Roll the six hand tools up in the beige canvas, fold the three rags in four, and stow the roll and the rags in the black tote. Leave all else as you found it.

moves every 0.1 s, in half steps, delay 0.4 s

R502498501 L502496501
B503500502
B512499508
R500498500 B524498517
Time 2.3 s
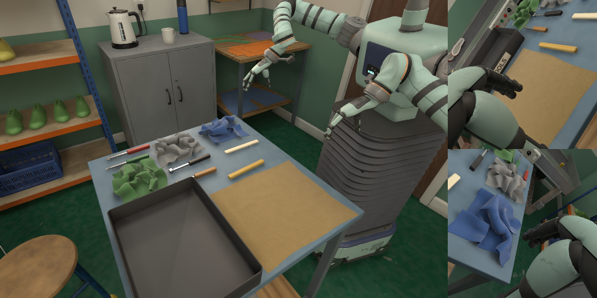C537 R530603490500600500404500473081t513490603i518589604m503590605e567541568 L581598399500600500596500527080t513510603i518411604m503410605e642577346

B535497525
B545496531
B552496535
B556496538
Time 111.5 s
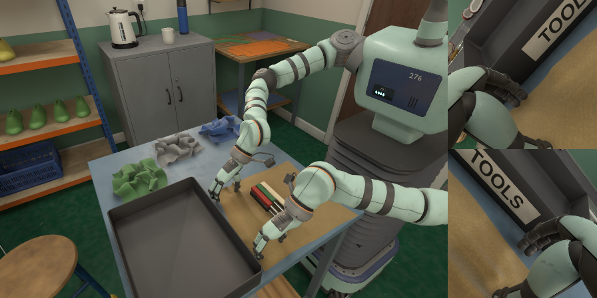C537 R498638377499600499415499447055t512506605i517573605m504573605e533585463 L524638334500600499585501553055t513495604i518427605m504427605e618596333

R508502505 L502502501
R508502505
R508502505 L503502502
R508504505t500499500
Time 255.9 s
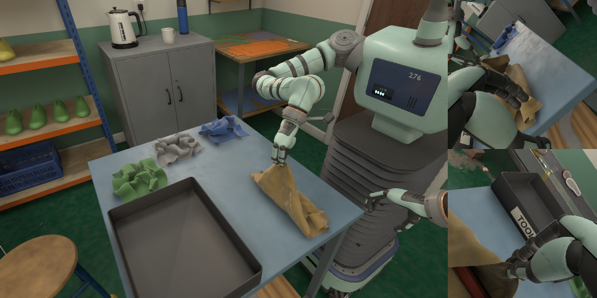C537 R535610381497600497433496426000t513535605i519541605m504539606e533589469 L587615337493599511556514418048t513491604i518431606m504430605e669598314

R507486507498500503500
R506486506498500503500
R506486506496500502500
R506486506496500502500
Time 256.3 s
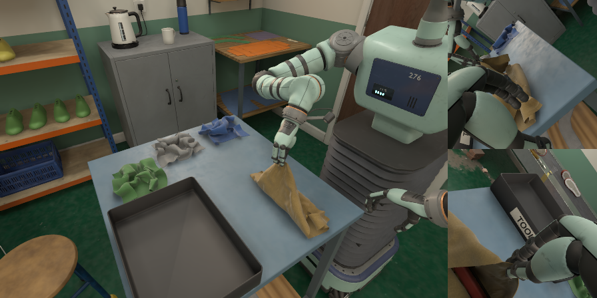C537 R535609381496600496433495426000t513535606i519541605m504539606e533589469 L586615337493599511556514418048t513491604i518431606m504430605e669598314

R506486506
R506488506499500502500
R504492505
R503494502
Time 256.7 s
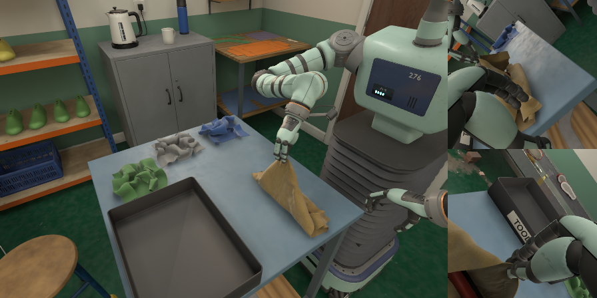C537 R536607382494600494433491426000t513535605i519541605m504539606e533588470 L586615337493599511556514418048t513491604i518431606m504430605e669598314

hold
hold
hold
R504492505496500502500
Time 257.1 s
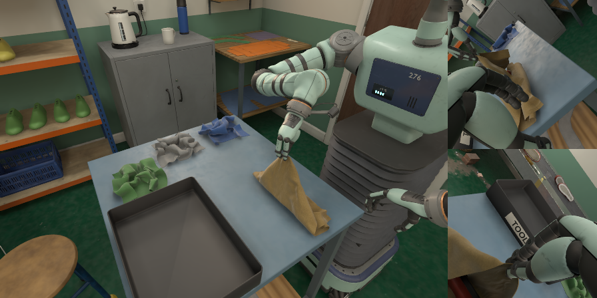C537 R537605382493600493434490426000t513535605i519541605m504539606e533588470 L587615337493599511556514418048t513491604i518431606m504430605e669598314

R507488507495500504500
R509486508495500504500
R509486508495500504500
R509488508495500504500
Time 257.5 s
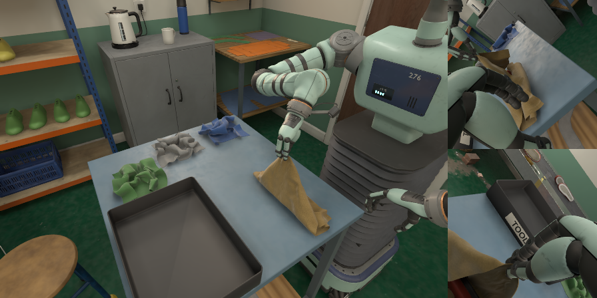C537 R537605382493599493434490426000t513535605i519541605m504539606e533588469 L586615337493599511556514418048t513491604i518431606m504430605e669598314

R507488507495500504500
hold
R502494504
hold
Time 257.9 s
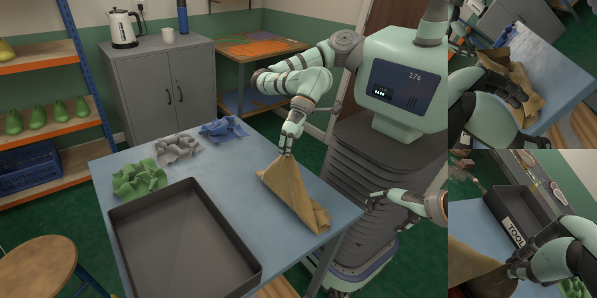C537 R539603383489599489434484426000t513535605i519541605m504539606e532588471 L587615337493599511556514418048t513491604i518431606m504430605e669598314

hold
hold
hold
L500496512497500505500t500494500i500505500m500505500
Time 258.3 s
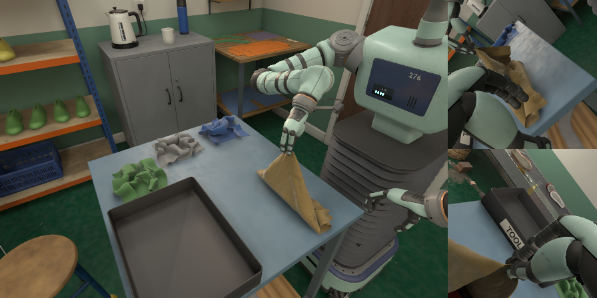C537 R539602383488599488434483427000t513535605i519541605m504539606e532588471 L586615337493599511556514418048t513491604i518431606m504430605e669598314

L495498523492500509500
L492498535485498512500i500505500m500505500
L489496545482496517500t500496500i500505500m500505500e495528516
L486496553480496521500t500496500m500504500e492536521
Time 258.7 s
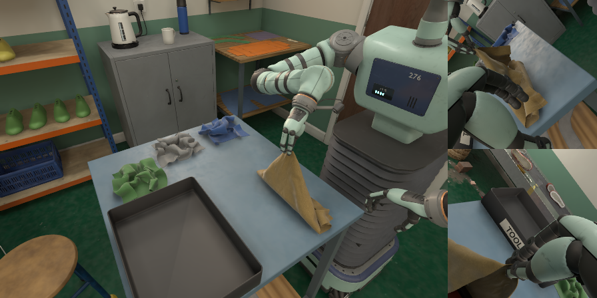C537 R539602383488599488434483427000t513535605i519541605m504539606e532588471 L586615337492599511556514418048t513491604i518431606m504430605e669598314

L486498557477496521500t500496500i500503500m500501500
L485498559476496523500t500499500m500501500
L485498559476496523500t500496499i500504499m500502499
L486498560476494523500t499500500i500500499m500501500e475540529
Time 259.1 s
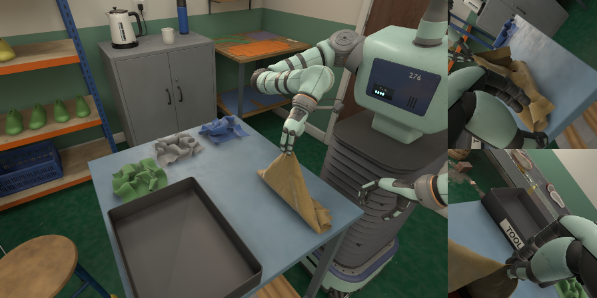C537 R539602383488599488434483427000t513535605i519541605m504539606e532588471 L583615347479598498556510418033t513484604i518438606m504438605e668604318

L485500559476494523500i500499500
L483500558476496523500
L481500557479496522500
L477500552480496521500
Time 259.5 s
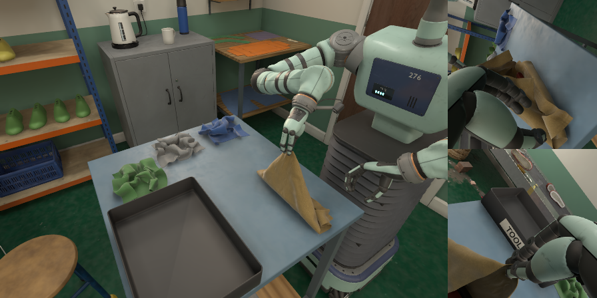C537 R539602383488599488434483427000t513535605i519541605m504539606e532588471 L580615357465592481557505418028t513481604i518441605m504439605e666608321

L470500548484496518500e465538549
L465502544485498517500e464534551
L463506541486498515500
L461506537489496514500
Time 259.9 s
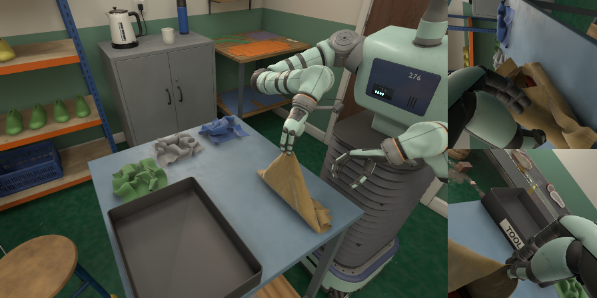C537 R539602383488599488434483427000t513535605i519541605m504539606e532588471 L575615369451580465560501420030t512482604i518439605m504439605e659617329

L459506536492496514500
L460506534490498513500
L462506531490498513500
L467508522494498510500
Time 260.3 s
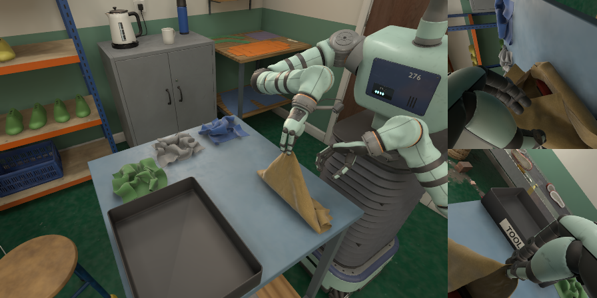C537 R539602383489599488434483427000t513535605i519541605m504539606e532588471 L566616378443569455562500421030t512482604i518439605m504439605e651624339

L474510512496498507500
L480508502
L484508499499500502500
L484508495499500502500
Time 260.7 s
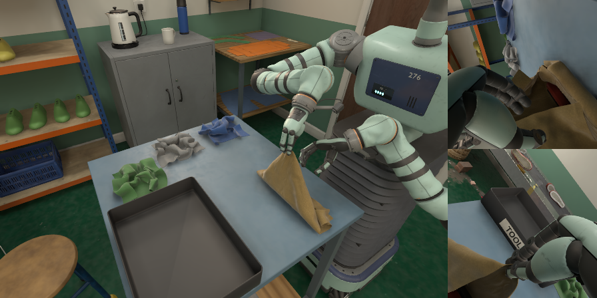C537 R539602384489599488434483427000t513535605i519541605m504539606e532588471 L557618384439560449564500423030t512482604i518439605m504439605e644627347

L484508492
L485510490
L484510488
L485510486499500502500
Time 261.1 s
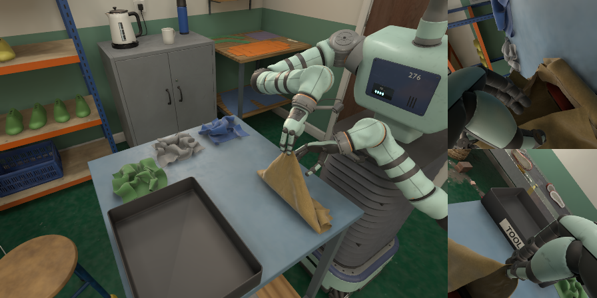C537 R539602383489599488434483427000t513535605i519541605m504539606e532588471 L552621385438558447564500423030t512482604i518439605m504439605e642627348

L485512486
L487510490
L490506494
L495502497
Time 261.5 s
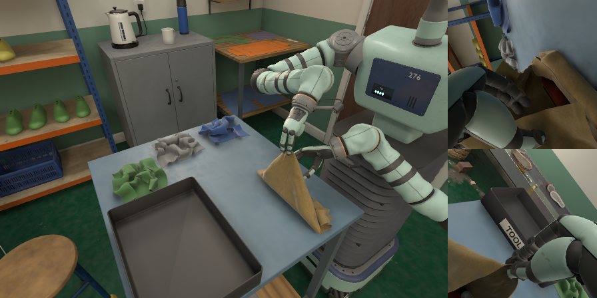C537 R539602384489599487434483427000t513535605i519541605m504539606e532588471 L548623382438558447564500424030t512482604i518439605m504439605e642626347

hold
hold
L502496501
hold
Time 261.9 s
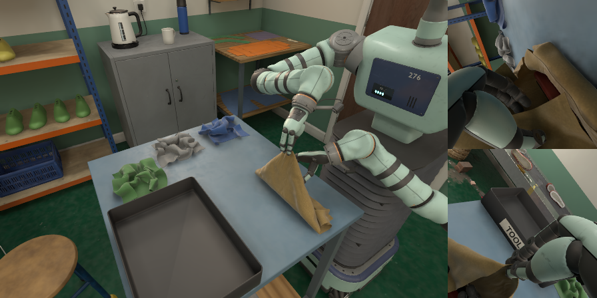C537 R539602383489599488434483427000t513535605i519541605m504539606e532588471 L545626380437557447564500424030t512482604i518439605m504439605e641625345

hold
L503498499
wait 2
L502496501
hold
Lt500495500i500505500m500505500
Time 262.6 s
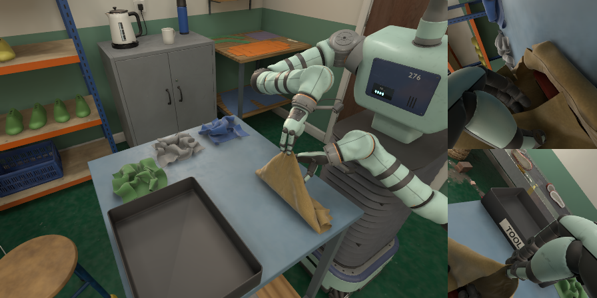C537 R539602384489599487434483427000t513535605i519541605m504539606e532588471 L545626380437557447564500424030t512482604i518439605m504439605e641625345

L504496498
L507496497t500495500i500505500m500505500
L507498497t500496500i500505500m500505500
L505498496t500496500i500505500m500505500
L505498496t500496500i500505500m500505500
L506496499t500496500i500505500m500505500
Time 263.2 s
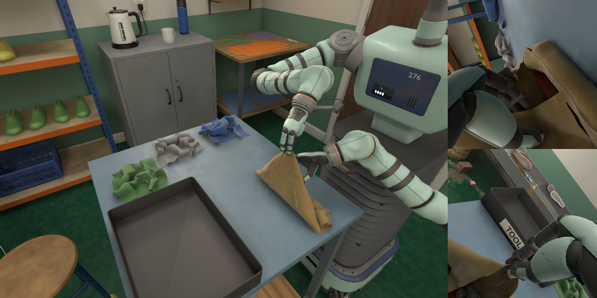C537 R539602384489599487434483427000t513535605i519541605m504539606e532588471 L545626379437557447564500424023t512479604i518443605m504443605e642625345

L506496499t500496500i500505500m500505500
L505498496t500496500i500506500m500505500
L505498496t500495500i500506500m500505500
Lt500495500i500506499m500505500
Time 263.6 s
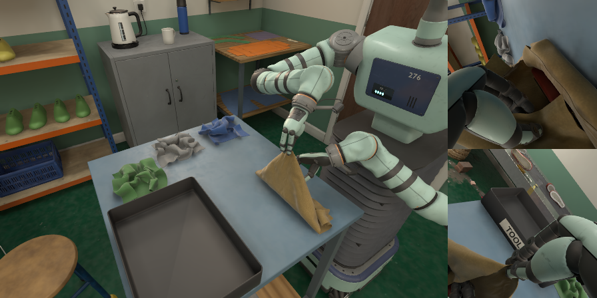C537 R539602383489599487434483427000t513535605i519541605m504539606e532588471 L546626378437557447564500424013t513474604i518449605m504448605e643625344

L503496499t500495500i500507498m500505500
Lt500495500m500505500
Lt500494500m500505500
Lt500492499
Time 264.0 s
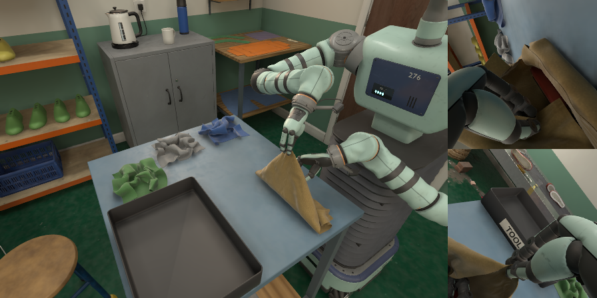C537 R539602383489599488434483427000t513535605i519541605m504539606e532588471 L547626378437557447564500424000t513469605i518456606m504455605e644625343

Lt501491498i499501500m500503498
Lt502483494i499508497m500507496
Lt503476491i498514494m501510495
Lt503475490i498516493m501510495
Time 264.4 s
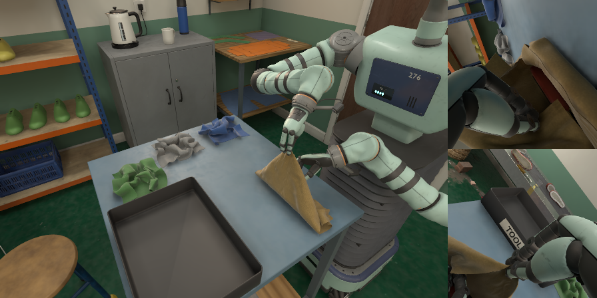C537 R539602383489599488434483427000t513535605i519541605m504539606e532588471 L547626377437557447564500424000t512467606i518460605m504459607e644624343

Lt503476490
L504496500t504476490
R505498503497496501500 L512494500500502500500i498514493
R509500508496492502500 L519490500501504498500
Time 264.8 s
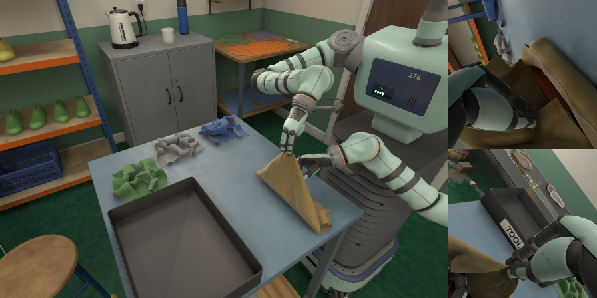C537 R539602383489599488434483427000t513535605i519541605m504539606e532588471 L547626377437557447564500424000t511463605i518460605m502461606e644624343

R513500510496490502500 L523486500
R513500510495488504500 L528484501501502498500
R513500510495486504500 L531484500502504497500
R513502510495486504500 L531482500502504497500
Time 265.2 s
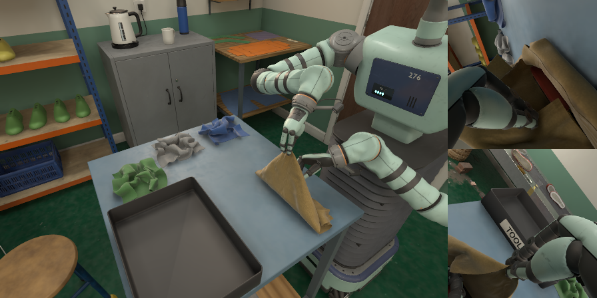C537 R539602384488598487435482426000t513535605i519541605m504539606e532588472 L548626377437557448564500423000t512464605i518460605m506459607e645624343

R514502508495486504500 L531484500501504498500
R514502511496486502500 L531486500501504498500
R516504512493486503500 L529488502502504497500
R516508512493486503500 L528490501503504495500
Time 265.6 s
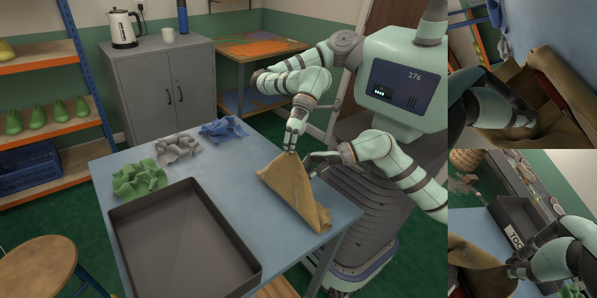C537 R542603386487598482443478421000t513535605i519541605m504539606e533590476 L553623377437559450562500421000t512463605i518461605m506459607e647624340

R517508515491484504500 L527492502503504495500
R518510516491484504500 L526496504503504495500
R520514517491484504500 L525498506504506493500
R520514517490482505500 L523500505504506493500
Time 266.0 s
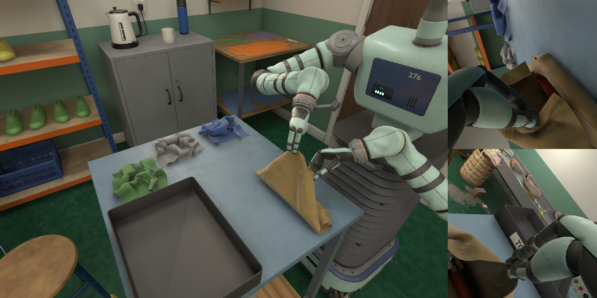C537 R544604387487596477452473416000t513535605i519541605m504539606e534593482 L560620377436561453559500420000t512463605i518461605m506459607e651623337

R520516517488482504500 L523502505506504494500
R522516518488484504500 L522504507506504494500
R518514516491486504500 L518502504504504493500
R513510513492488502500 L514500504501504494500
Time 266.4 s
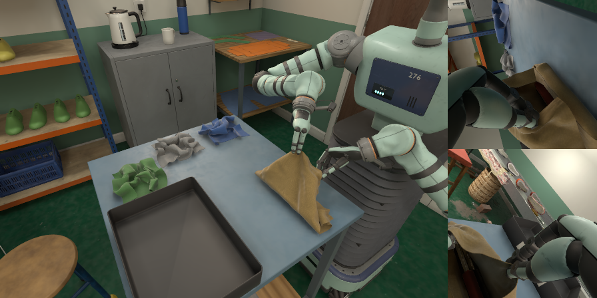C537 R548607390487594469463467413000t513535605i519541605m504539606e536597490 L565620378437565457556500417000t512463605i518461605m506459607e654622335

R507506507 L508500503
hold
hold
hold
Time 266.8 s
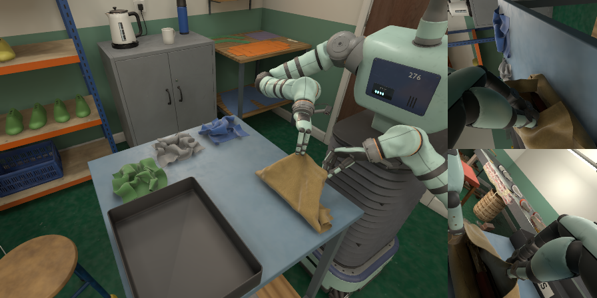C537 R552611394488591460475458413000t513535605i519541605m504539606e540601499 L570621379439570462554500416000t512463605i518461605m506459607e657621333

hold
hold
R504496500
hold
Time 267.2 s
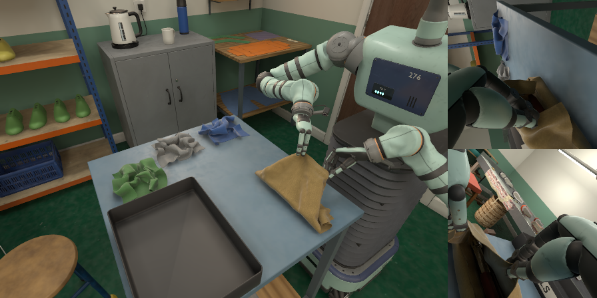C537 R553612394489590458478456413000t513535605i519541605m504538606e541602502 L571622380440570462553500415000t512463605i518461605m506459607e657620333

hold
hold
R504506505497496501500 L504502500502500497500
R509514508496492502500 L508506503503500495500
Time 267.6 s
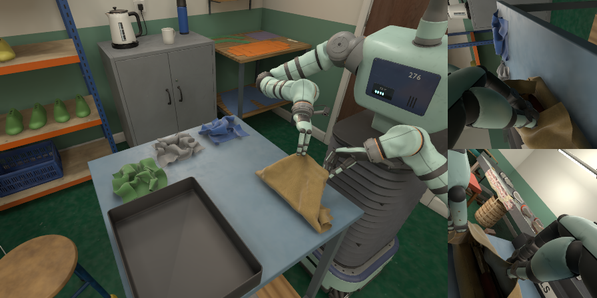C537 R553612394489590458478456413000t513535605i519541605m504538606e541602501 L571622380440570462553500415000t512463605i518461605m506459607e657620333

R511518512494490501500 L510510504504500493500
R512522515493490500500 L510512504504500493500
R510524514492490502500 L510512504504500493500
R511524512492490502500 L510512504505500492500
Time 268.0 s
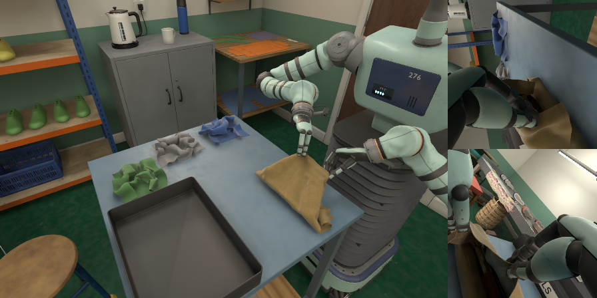C537 R554613395490589456480455413000t513535605i519541605m504538606e542603502 L571622380441572463553500415000t512463605i518461605m506459607e657620332

R511524512494490501500 L509514501505500492500
R511524512494490501500 L508514503505500492500
R511524509493490500500 L507514504505500492500
R508526505494490501500 L505514503504500493500
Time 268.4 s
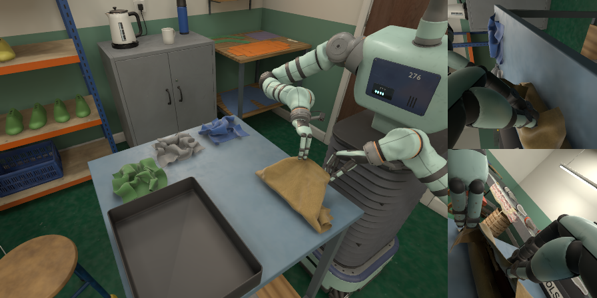C537 R556619397493587451487450414000t513535605i519541605m504538606e545605509 L573626380445576466553500415000t512463605i518461605m506459607e658620332

R505526503494492501500 L502514504504500493500
R506526501496494500500 L500514504505500492500
R506526499497494501500 L498514503505500492500
R502526497497494501500 L498514503504500493500
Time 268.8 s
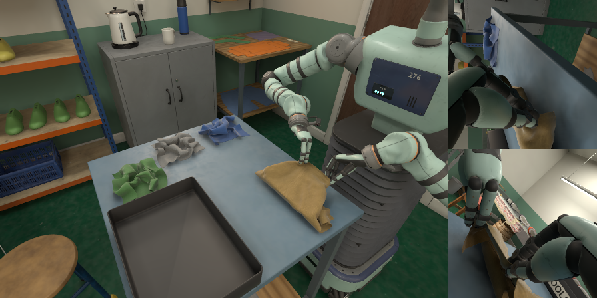C537 R558625399496584446493446416000t513535605i519541605m504538606e549606514 L574630381450581469553500415000t512463605i518461605m506458607e659620332

R501522498497494501500 L499512506503500495500
R503516499 L500510504503500495500
R503508499500498500500
hold
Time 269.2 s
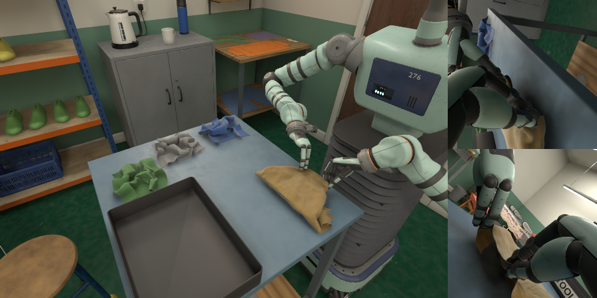C537 R559631399498583444498444417000t513535605i519541605m504538606e550607515 L574634382455585472553500415000t512463605i518461605m506458607e659620332

hold
hold
hold
Lt503477491i498512494
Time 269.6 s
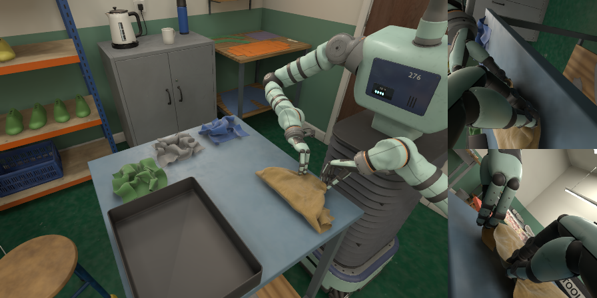C537 R559635398500582443500443418000t513535605i519541605m504538606e551608515 L574636382457586473553500415000t512463605i518461605m506458607e658621333

Lt501495499i500497501m498499499
Lt500527502i502471504m498475502
Lt499546498i501459501m499454498
Lt501544497i499461498m499459497
Li498476495m499477496
Li499489497m499491498
Lt500504499
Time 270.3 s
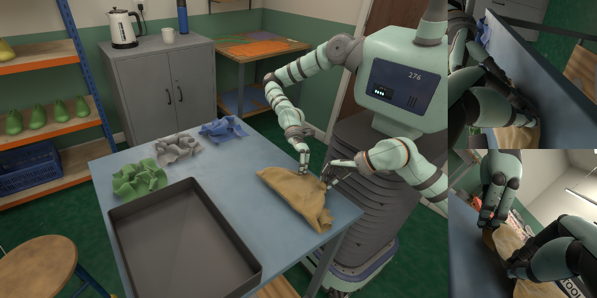C537 R559635398500582443500443418000t513535605i519541605m504538606e550607515 L574636382457586473553500415002t512467606i519452607m505452608e658621333

hold
hold
hold
hold
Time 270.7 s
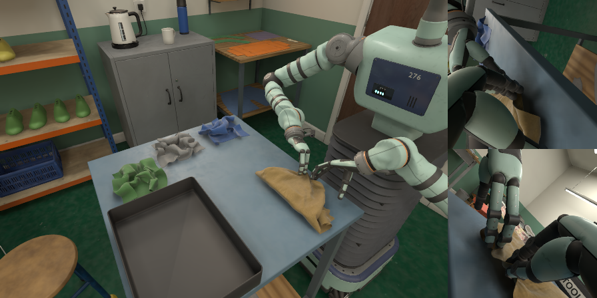C537 R559635398500582443500443418000t513535605i519541605m504538606e550607515 L574636382457586473553500415080t513509604i518413605m504412606e658621333

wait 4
L502496501
L506490499501500498500
L512482496504500498500
L518472490506500494500
L519466488505498492500e496480481
R503496499500500504500 L510464487506490490500
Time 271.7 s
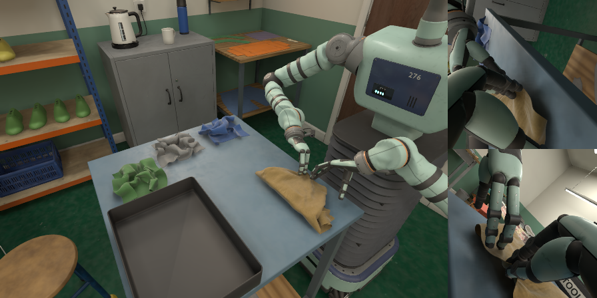C537 R559635398500582443500443418000t513535605i519541605m504538606e550607515 L574635382458587473553500415080t513511603i518411604m503411606e658621333

R503498499500500507500 L499468490509484489500
R502498501501502510500 L489474491512478489500
R503498502502502513500 L481478493512474489500
R504496500500502514500 L478480493510472487500
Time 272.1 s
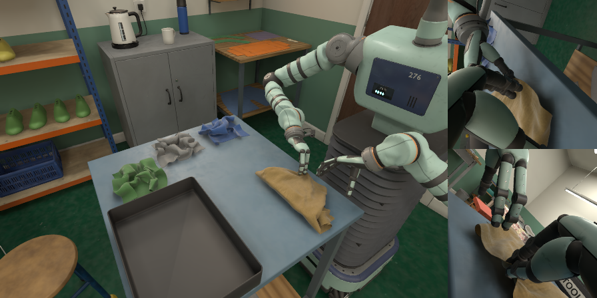C537 R559634398499582443501443418000t513535605i519541605m504538606e551608515 L577629380464590476556501417080t513511603i518411604m503411606e657616328

R504496500500502514500 L478480493510472487500
R503498502502500513500 L479478492512472489500
R503498502502500513500 L479478492512472489500
R503496499500502514500 L479480492512472489500e466486502
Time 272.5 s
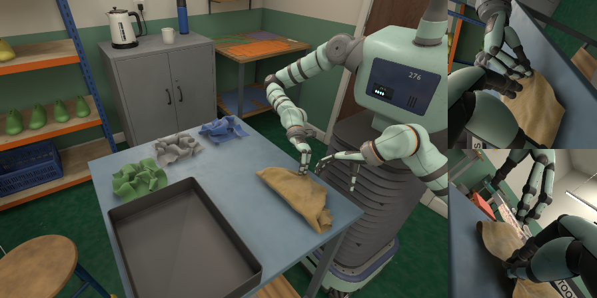C537 R559635398492582444504444417000t513535605i519541605m504538606e552609515 L574625378475594479568502427080t513511603i518411604m503411606e652614327

R503496499500502514500 L479480492512472489500e467486503
R504498500502502513500 L479480492511472490500
R504498500502502513500 L479480492511472490500
R504498500500502512500 L479480492510474487500
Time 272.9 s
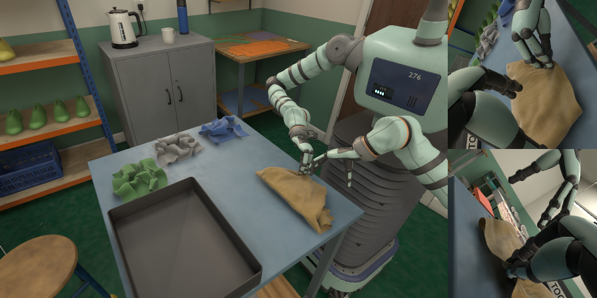C537 R559635398483581444509445417000t513535605i519541605m504538606e554611515 L570621376489598483583500444080t513511603i518411604m503411606e644609326

R503498502500502512500 L478482493510472487500
R502498501501500510500 L479486496510470492500
R503498499502500508500 L479490499507472493500
L478496505504470493500
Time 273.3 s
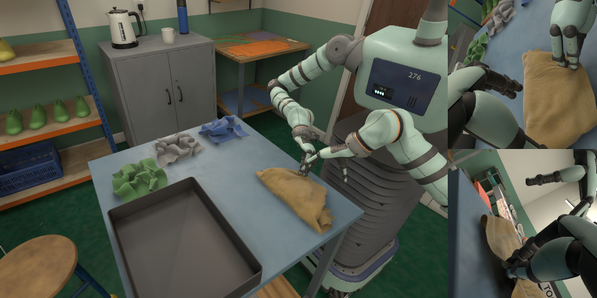C537 R559635398474579445513447416000t513535605i519541605m504538606e556614514 L565617374500600491593496463080t513511603i518411604m503411606e637605326

R504496500501500503500 L479502508502468497500e473498516
R502496501499500502500 L481506512501468498500
L481506512499468497500
L481506512499468497500
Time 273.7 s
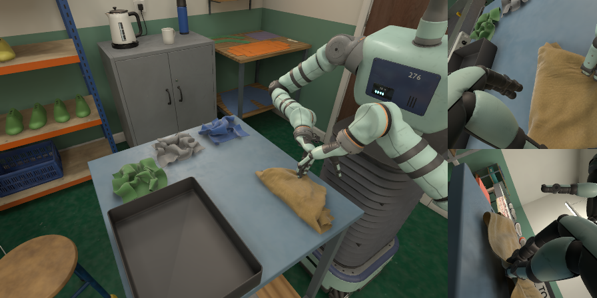C537 R559635398468578446516448416000t513535605i519541605m504538606e558616514 L560615374509600498598490484080t513511603i518411604m503411606e630600326

L478504512501468498500
L478506512502470497500
L481506512500468496500
L481506512499468497500
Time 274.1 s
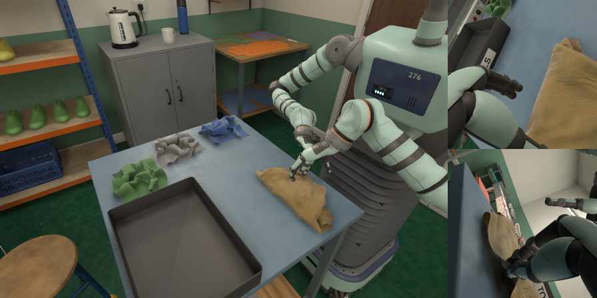C537 R559635398468577446516448416000t513535605i519541605m504538606e558616514 L554617377512599502599488512080t513511603i518411604m503411606e622598331

L482504510501470498500
L485504509501474498500
L488504509501478498500
L491500506501484498500
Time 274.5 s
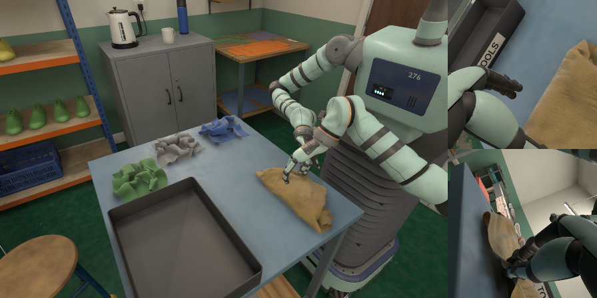C537 R559635398468577446516448416000t513535605i519541605m504538606e558616514 L550619379514599505593485533080t513511603i518411604m503411606e617596334

L495498504500490500500e492502514
hold
L503498499
L503498499500500500500
